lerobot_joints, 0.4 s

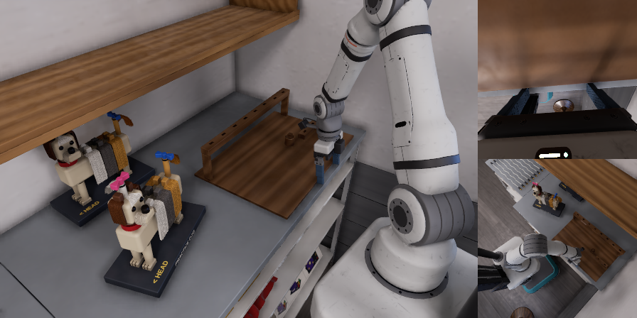R joints 31 31 125 -10 31 -32, 392 -228 17, -14 -3 -99, 17 -99 0, 110. Torso joints 484. Base. Camera -21 564 699, 58 -56 -60, -71 -71 -2
{"j1.pos": 31.5, "j2.pos": 30.8, "j3.pos": 124.6, "j4.pos": -10.5, "j5.pos": 31.0, "j6.pos": -31.7, "grip.pos": 100, "t1.pos": 483.7, "forward.pos": 0.0, "left.pos": 0.0, "turn_left.pos": 0.0}

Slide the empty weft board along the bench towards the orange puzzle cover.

{"j1.pos": 28.2, "j2.pos": 33.2, "j3.pos": 118.8, "j4.pos": -6.7, "j5.pos": 32.5, "j6.pos": -31.8, "grip.pos": 100, "t1.pos": 483.6, "forward.pos": 0.0, "left.pos": 0.0, "turn_left.pos": 0.0}
